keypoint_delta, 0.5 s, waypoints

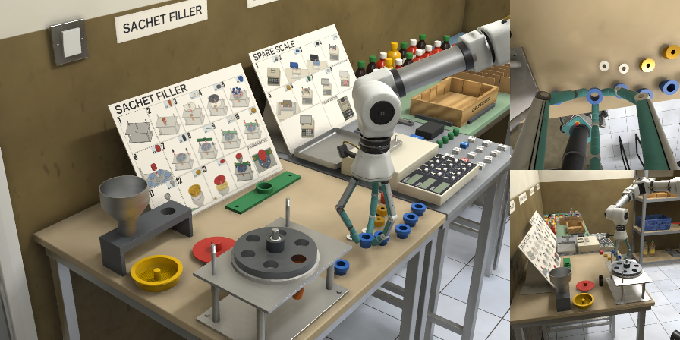R 228 735 1172, 0 100 0, 98 0 18, 26, tips 0 -21 199, 17 10 199, -15 9 199. Base. Camera 776, 0 44 90, 100 1 0

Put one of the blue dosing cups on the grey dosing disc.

R447418458514499503485499498t500515496i482489493m517490493 B500500500
